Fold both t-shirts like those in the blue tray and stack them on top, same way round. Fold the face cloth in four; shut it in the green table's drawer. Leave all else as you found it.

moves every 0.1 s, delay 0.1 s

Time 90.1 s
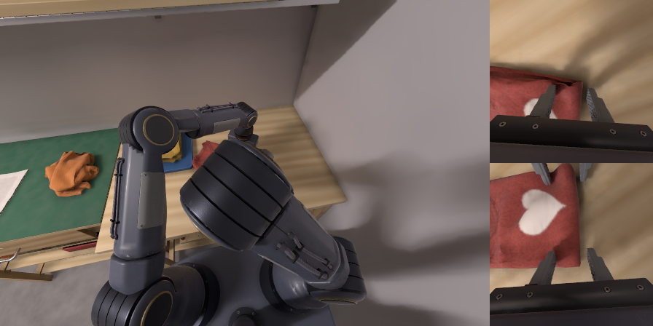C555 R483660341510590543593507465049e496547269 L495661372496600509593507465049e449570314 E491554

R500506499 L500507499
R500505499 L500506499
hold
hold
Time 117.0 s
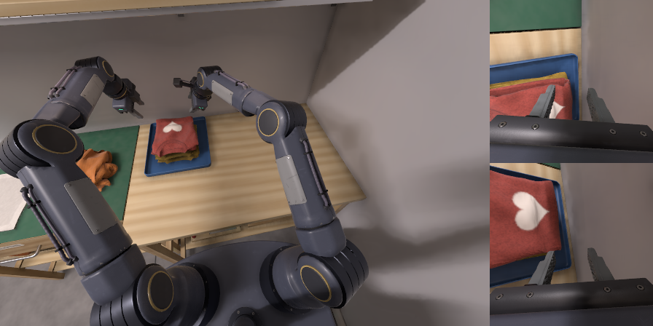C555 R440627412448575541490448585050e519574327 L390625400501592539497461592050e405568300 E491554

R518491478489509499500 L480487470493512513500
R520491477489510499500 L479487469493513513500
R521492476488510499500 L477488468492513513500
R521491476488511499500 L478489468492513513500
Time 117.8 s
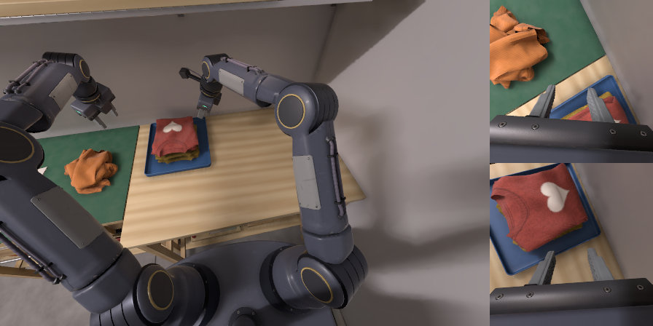C555 R456621394461588527516477596050e527558318 L372617376477594523542489590050e404556287 E491554

R523496474489511499500 L477496470494515509500
R523496473489510498500 L477498471495517505500
R524497472488510499500e510486487 L478499472496519502500e486496475
R524498472488510499500 L478499471497520500500
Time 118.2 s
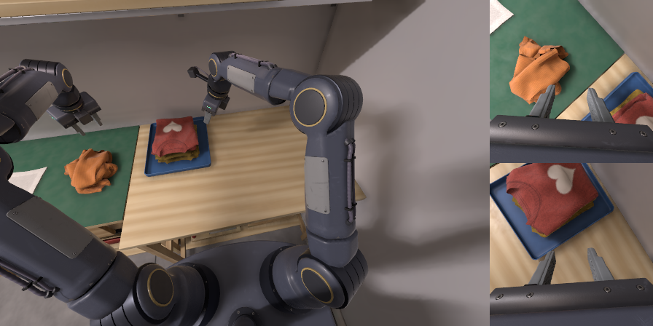C555 R465619384466592518530492595050e532551312 L362616364471593522561501579050e402551278 E491554

R525499472492512498500 L477500471497520499500
R526500473495513497500 L477500471498520499500
R527500473497513497500 L477500471498520499500
R527500473498513498500 L477500471497520499500
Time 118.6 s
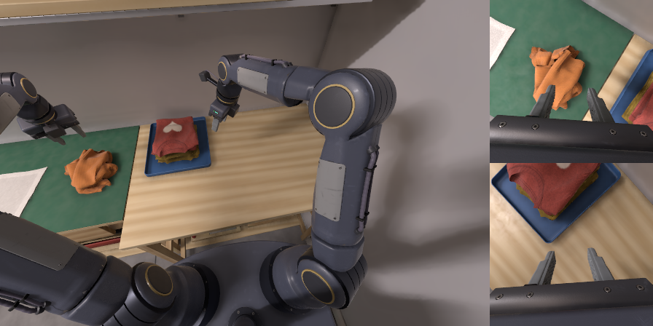C555 R475619373471595514546501589050e537545305 L352617352479594526581503558050e397550267 E491554

R528500472498513498500 L477501471497521499500
R529500471497513497500 L476502471497521499500
R529500471497513497500 L475502471497520499500
R530501470497513497500 L475503471497520499500
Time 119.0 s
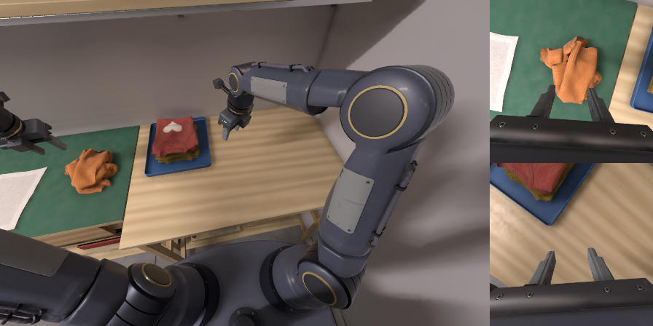C555 R486619362477596516562502579050e544539294 L342618341488596527595503532050e393551261 E491554

R531501469498513497500 L475504470497520499500
R532501468498513497500 L475505470497520499500
R530502470497513498500 L476505473497519500500
R529503472497512498500 L476506474498518500500
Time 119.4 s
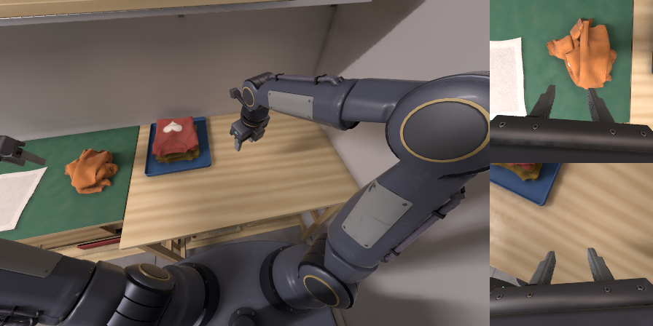C555 R498620349484597517575501566050e552535283 L331620329497597525600502504050e387555258 E491554

R526502474498510497500 L479506477498516500500
R523501476498509498500 L481506479498514499500
R520502480498508498500 L484505482498512499500
R517502484499507499500 L487504485499510500500
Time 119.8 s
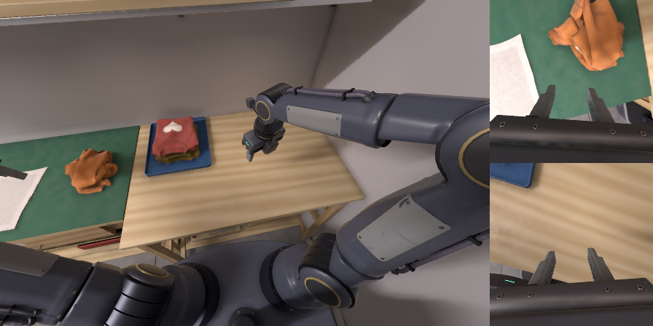C555 R509621339489598516585501553050e560534275 L322623320504597522598501482050e381561257 E491554

R513501487499505499500 L491503489499508500500
R511501490499504499500 L493502491499506500500
R506501494 L496501495
R503500497
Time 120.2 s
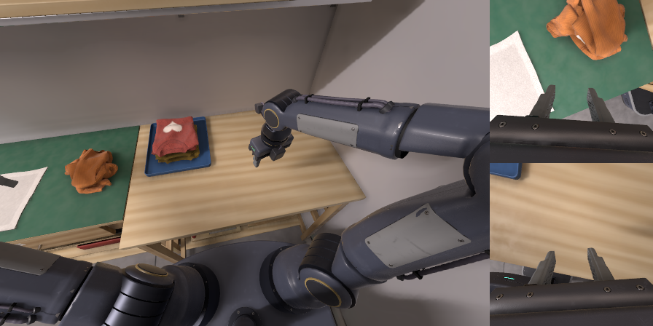C555 R513622334492598515588500547050e565534270 L318624316506598520596500471050e378566258 E491554

hold
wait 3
E508498
E531491
E565482
